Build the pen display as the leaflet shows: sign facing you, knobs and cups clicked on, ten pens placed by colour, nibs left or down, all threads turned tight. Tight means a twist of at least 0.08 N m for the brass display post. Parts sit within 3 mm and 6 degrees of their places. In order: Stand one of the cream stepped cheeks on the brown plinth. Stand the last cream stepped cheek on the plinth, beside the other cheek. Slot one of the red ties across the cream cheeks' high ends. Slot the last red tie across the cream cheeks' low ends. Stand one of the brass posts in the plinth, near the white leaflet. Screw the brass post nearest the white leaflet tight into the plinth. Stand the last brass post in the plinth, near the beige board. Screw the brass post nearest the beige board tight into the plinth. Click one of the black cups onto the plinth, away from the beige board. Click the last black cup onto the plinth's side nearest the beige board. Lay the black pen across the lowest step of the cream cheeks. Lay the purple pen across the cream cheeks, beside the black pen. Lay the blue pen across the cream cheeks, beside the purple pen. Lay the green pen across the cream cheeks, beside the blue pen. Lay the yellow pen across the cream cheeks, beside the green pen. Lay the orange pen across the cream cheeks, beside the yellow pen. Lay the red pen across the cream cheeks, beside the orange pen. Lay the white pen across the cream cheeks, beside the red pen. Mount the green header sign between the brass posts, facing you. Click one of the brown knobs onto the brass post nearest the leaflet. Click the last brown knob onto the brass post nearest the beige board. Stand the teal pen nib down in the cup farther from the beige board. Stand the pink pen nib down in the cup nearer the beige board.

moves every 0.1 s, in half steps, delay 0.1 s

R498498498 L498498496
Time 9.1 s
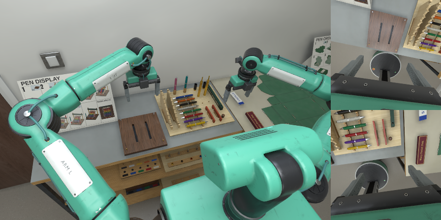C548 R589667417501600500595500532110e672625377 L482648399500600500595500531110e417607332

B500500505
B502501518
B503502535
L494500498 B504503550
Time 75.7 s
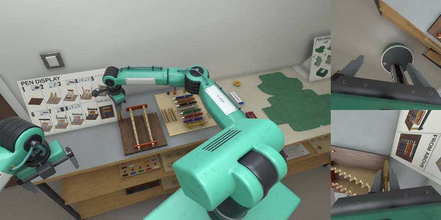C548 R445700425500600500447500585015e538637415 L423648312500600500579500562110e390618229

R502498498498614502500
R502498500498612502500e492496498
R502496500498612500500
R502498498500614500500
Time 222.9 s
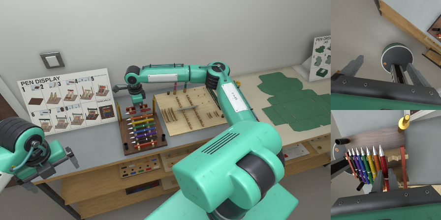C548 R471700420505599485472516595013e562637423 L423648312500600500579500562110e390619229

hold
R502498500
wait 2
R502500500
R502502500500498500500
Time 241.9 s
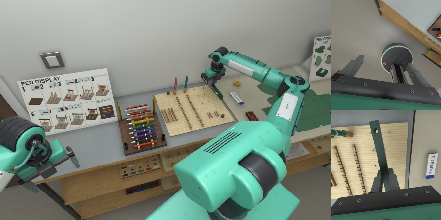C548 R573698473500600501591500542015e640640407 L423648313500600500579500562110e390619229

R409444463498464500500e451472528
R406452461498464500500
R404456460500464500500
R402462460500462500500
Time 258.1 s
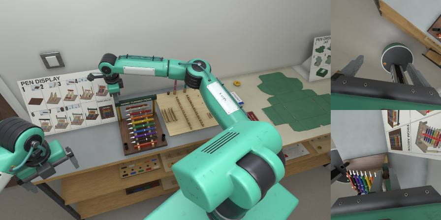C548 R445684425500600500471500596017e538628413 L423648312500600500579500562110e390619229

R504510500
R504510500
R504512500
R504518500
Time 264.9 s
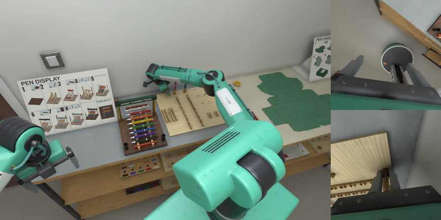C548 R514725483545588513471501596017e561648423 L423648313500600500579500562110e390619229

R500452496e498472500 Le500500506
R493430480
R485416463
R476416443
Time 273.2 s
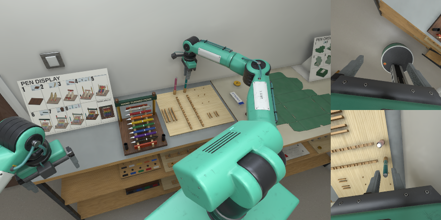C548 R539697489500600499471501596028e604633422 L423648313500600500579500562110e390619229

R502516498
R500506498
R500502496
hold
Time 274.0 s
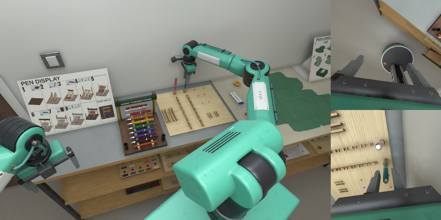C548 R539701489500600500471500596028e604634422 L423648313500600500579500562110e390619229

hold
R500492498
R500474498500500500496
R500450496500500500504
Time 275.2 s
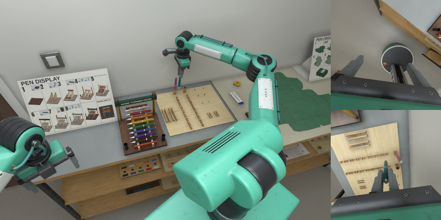C548 R525679470501600500471500596013e605624420 L423648313500600500579500562110e390618229

R435478408e472482501
R435480408e466480501
R435482408e462482501
R435484410e458482502
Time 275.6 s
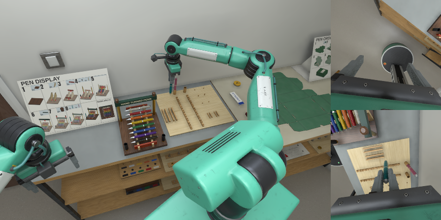C548 R512675452501600500471500596013e600619420 L423648313500600500579500562110e390619229

R435484410e452482502
R435486408e446480500
R435490410e444486500
R435490408498502502500e438484498
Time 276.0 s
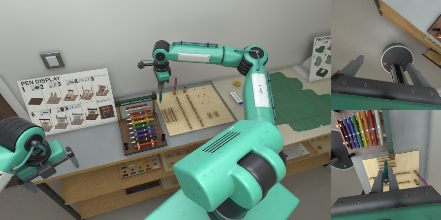C548 R498672433501600500471500596013e591615420 L423648313500600500579500562110e390618229

R435492408e436484496
R435494410e430482493
R437498410e426486491
R437500410e423488487
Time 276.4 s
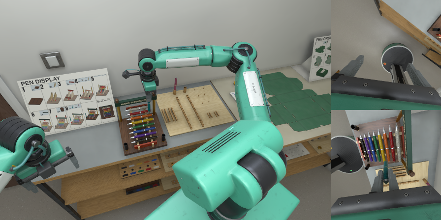C548 R484671414500600500472500596013e577611419 L423648312500600500579500562110e390618229

R435504408e419490485
R437508412e419492481
R437516412e417496479
R441524416
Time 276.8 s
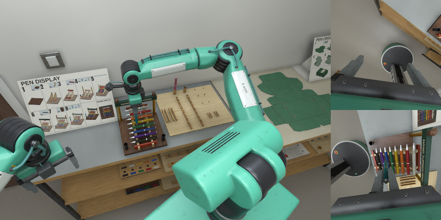C548 R472672397500600500472500596013e561608416 L423648312500600500579500562110e390618229

R451534430
R466542449
R483540473
R496532490
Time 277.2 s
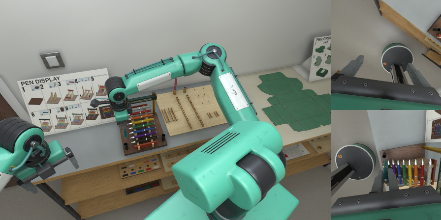C548 R460679380500600500472500596013e547610412 L423648312500600500579500562110e390618229

R502518498
hold
hold
hold
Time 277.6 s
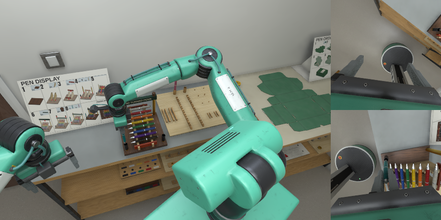C548 R459684379500600499472501596013e545613412 L423648313500600500579500562110e390618229

hold
R504498502
hold
R504498502
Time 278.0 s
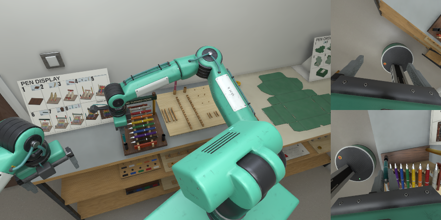C548 R459684379500600499472501596013e545613412 L423648312500600500579500562110e390618229

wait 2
R504498500
R504500500
R504510500e496500498
R504520500
R504526500
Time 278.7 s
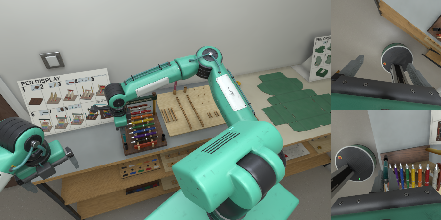C548 R459685379500600499472501596013e545613412 L423648312500600500579500562110e390618229

R502530500
R502532500
R504530500
R504524500
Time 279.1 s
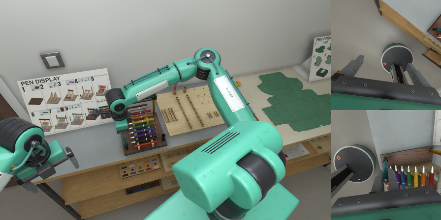C548 R459691379500600499472501596013e544616413 L423648312500600500579500562110e390618229

R504520498
R502510500
hold
hold
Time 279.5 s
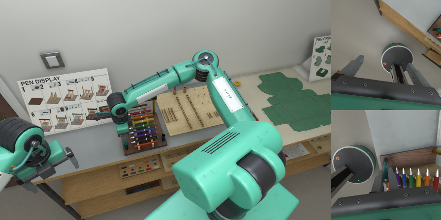C548 R459696379500600499472501596013e544618413 L423648312500600500579500562110e390618229

hold
R504498500502500500511
hold
hold
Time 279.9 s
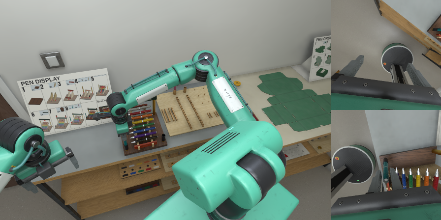C548 R459696379500600500472500596022e544618413 L423648312500600500579500562110e390618229

hold
R502484500
R502462500498500500500e504482496
R510440512
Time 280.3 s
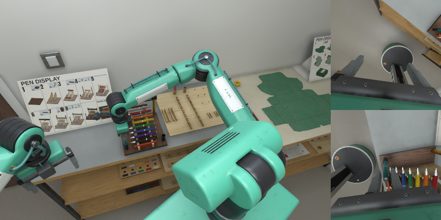C548 R459694379500600500472500596024e544617413 L423648312500600500579500562110e390618229

R523428529
R538438555500500500504
R551458578e567492520
R559478592e575500521
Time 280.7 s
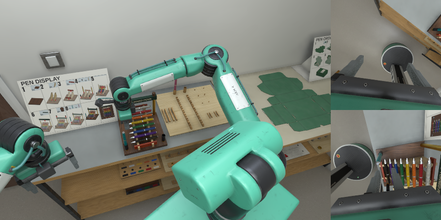C548 R464681388500600499472501596028e551612414 L423648312500600500579500562110e390618229

R564486596e575508521
R564490596e571510517
R564492596e569514515
R564494596e562514512
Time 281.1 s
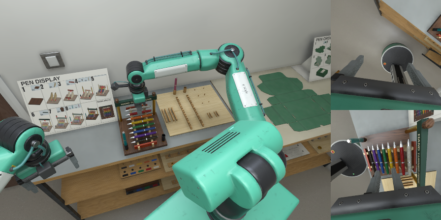C548 R476678408500600499472501596028e567613419 L423648312500600500579500562110e390618229

R562496596e558516510
R562498598e554518508
R564500596e548516506
R564502596e544516504
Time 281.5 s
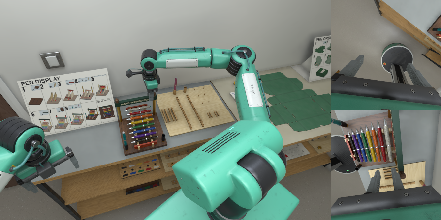C548 R489678429500600499472501596028e581616421 L423648312500600500579500562110e390618229

R562502596e538516503
R562504596502500500500e532518503
R562504596e526518503
R562506596e518518503
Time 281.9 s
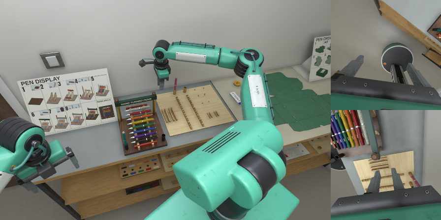C548 R500679447500600499471501596028e590619421 L423648312500600500579500562110e390618229

R564508596e516516501
R562512594e506518504
R562514594e500518504
R555520586e494520504
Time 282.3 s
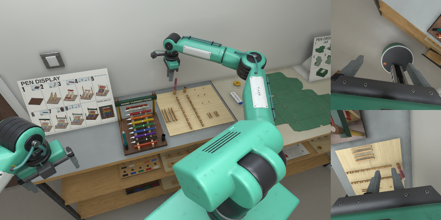C548 R514681469500600499471501596028e594623422 L423648313500600500579500562110e390618229

R549524574e488522506
R534526551e488518504
R519526527
R506520508
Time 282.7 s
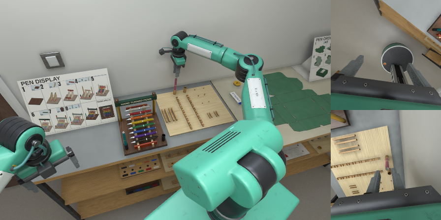C548 R523687484500600499471501596028e594627423 L423648313500600500579500562110e390618229

R502510500
R500500498
hold
hold
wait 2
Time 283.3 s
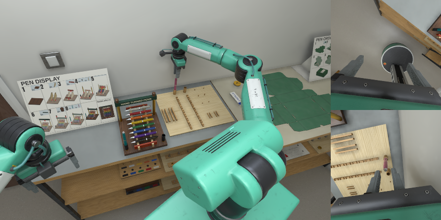C548 R523689484500600499471501596028e594628423 L423648313500600500579500562110e390618229

R498496496
hold
hold
hold
R500514498
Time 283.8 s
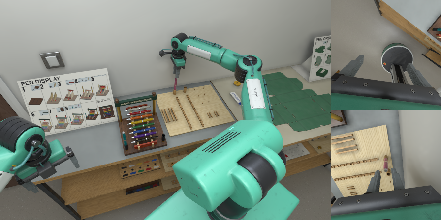C548 R522689484500600499471501596028e593628423 L423648313500600500579500562110e390618229

R500528496
R502540496
R502542498
R500536498502498500500
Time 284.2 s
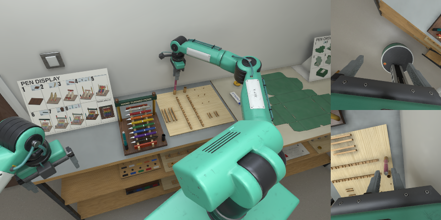C548 R522693484500600499471501596028e593630423 L423648313500600500579500562110e390618229

R500528498
R502516498500500500500
R502508498
hold
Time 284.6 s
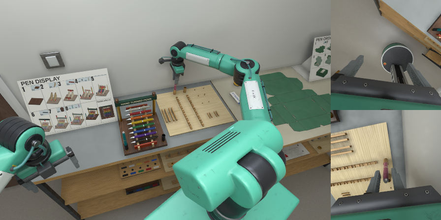C548 R522700484500600500471500596028e593633424 L423648313500600500579500562110e390618229

hold
R500498498500500500481
hold
hold
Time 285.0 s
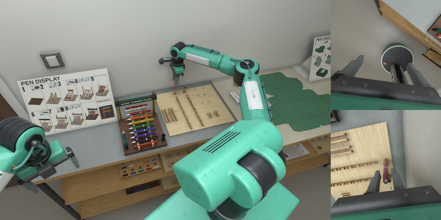C548 R522701484500600499471501596024e593633424 L423648313500600500579500562110e390618229

R502498498
R502494498
R502474498500500500496
R502450494500500500504e498476496
R499426484e502464494
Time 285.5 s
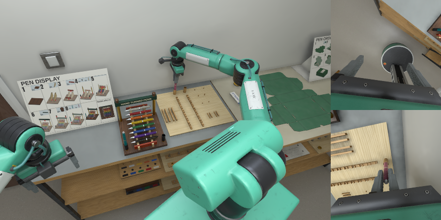C548 R522700484500600499471501596013e593633424 L423648313500600500579500562110e390618229

R495416466e506462494
R488428436
R483452409
R480470393
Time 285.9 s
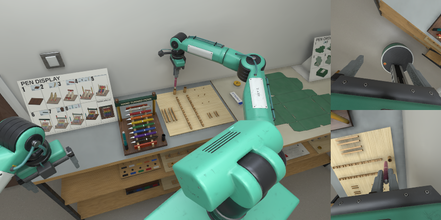C548 R521684477500600500471500596013e597625422 L423648313500600500579500562110e390618229

R478478389e526484491
R478482389e520484491
R478484389e512486494
R480488389e506488496
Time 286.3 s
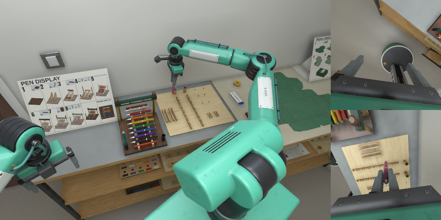C548 R517679455500600500471500596013e604622420 L423648313500600500579500562110e390618229

R478490387e502486496
R478492387
R478494389
R478498389
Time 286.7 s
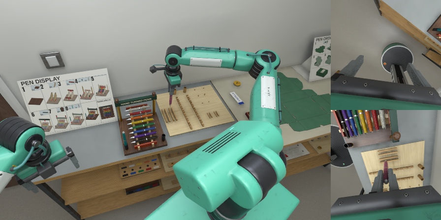C548 R513677435500600500471500596013e605619419 L423648313500600500579500562110e390619229

R478500389e476484501
R478502389e468480501
R478506393e460480502
R480514405
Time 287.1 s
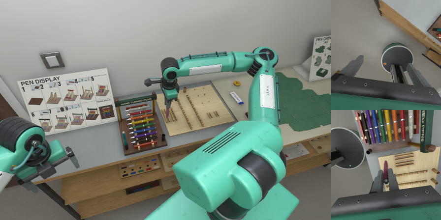C548 R508677409500600500471500596013e601615419 L423648313500600500579500562110e390619229

R485520423498500502500
R492526452
R497526476
R500516492
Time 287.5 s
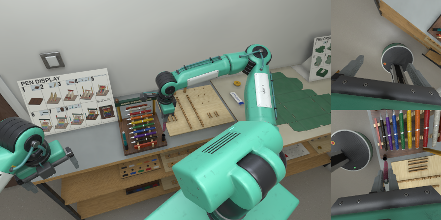C548 R505680394500600500471500596013e594614419 L423648312500600500579500562110e390619229

hold
hold
hold
hold
R504500500
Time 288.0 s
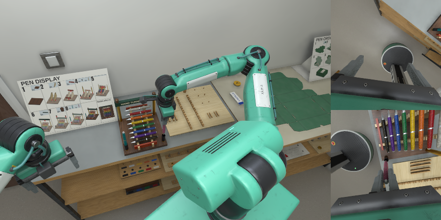C548 R504683392500600499471500596013e593615420 L423648312500600500579500562110e390619229

hold
R504500500
hold
hold
hold
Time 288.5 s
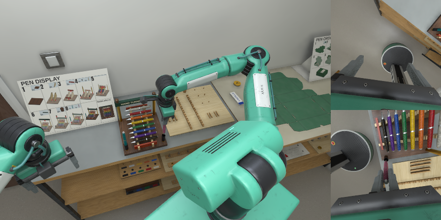C548 R505684393500600499471500596013e594615420 L423648312500600500579500562110e390619229

R500510500
R500522500
R500528500
R500528500
R502530498e490506502
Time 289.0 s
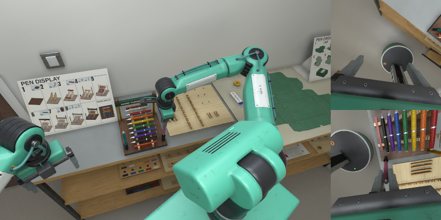C548 R505687393500600499471500596013e593617421 L423648312500600500579500562110e390619229

R502530498e490508502
R502524498
R502520500
R502510500
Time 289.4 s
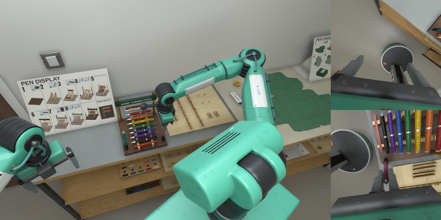C548 R504694393500600499471500596013e591619421 L423648312500600500579500562110e390619229

hold
hold
R502498498500502500511
hold
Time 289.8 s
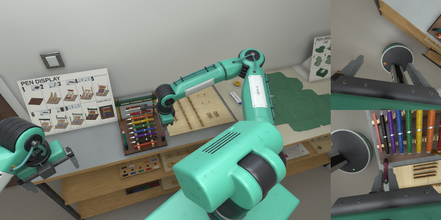C548 R504695393500600499471500596013e591620421 L423648312500600500579500562110e390619229

R502498500500500500500
hold
R502488500
R502466498
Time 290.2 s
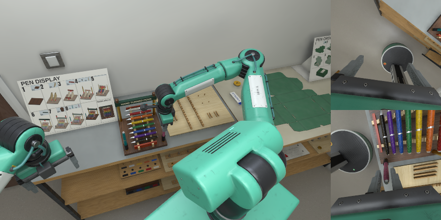C548 R504695393500600499471501596024e591620421 L423648312500600500579500562110e390619229

R498446494500506502500
R494436488498520506500
R489440480498538510500e506468490
R485454475498554512500
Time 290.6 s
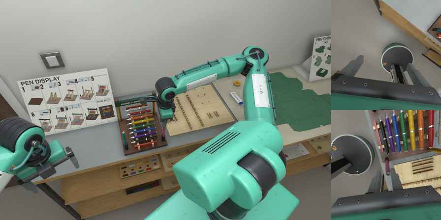C548 R503684391497600499481500598024e593616420 L423648312500600500579500562110e390619229

R481464469501564516500
R481470469503566516500
R481470471505568516540e486466489
R481470471505568516540e479458485
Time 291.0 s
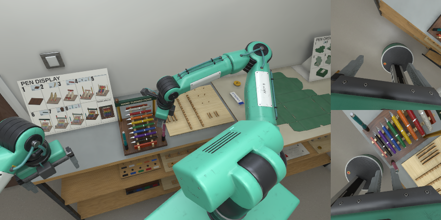C548 R500678386488599503520499598024e593610418 L423648312500600500579500562110e390618229

R483472473507568516540e469452479
R483474473509568514540
R485474475510568512540
R487476474512566510540
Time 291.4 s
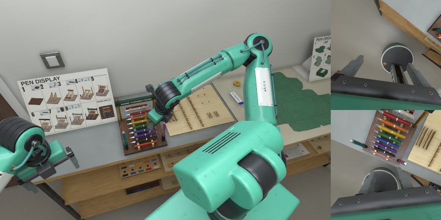C548 R495672380482597518569499572064e587600414 L423648312500600500579500562110e390619229

R487478476512560510538
R491482478510552508500e445452466
R495488484508540506500
R498494488506528502500
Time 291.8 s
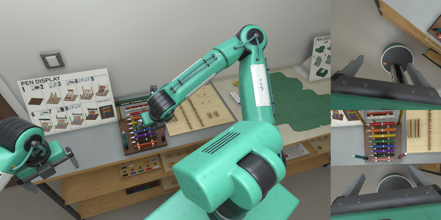C548 R493668375487593533592499538110e575589408 L423648312500600500579500562110e390618229

R500500492504516502500
hold
R504500500500502500500
hold
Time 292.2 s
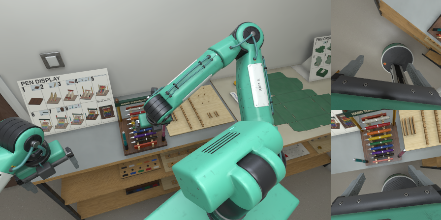C548 R492668374489592537596500529110e570586404 L423648312500600500579500562110e390618229

hold
R502498500
hold
hold
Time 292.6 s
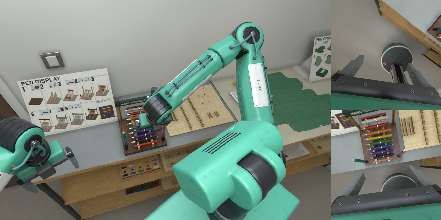C548 R492668374490593537596499528110e570586404 L423648312500600500579500562110e390618229

hold
hold
hold
hold
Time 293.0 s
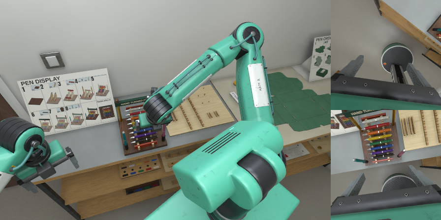C548 R492668374490593537596499528110e570586405 L423648312500600500579500562110e390618229

done
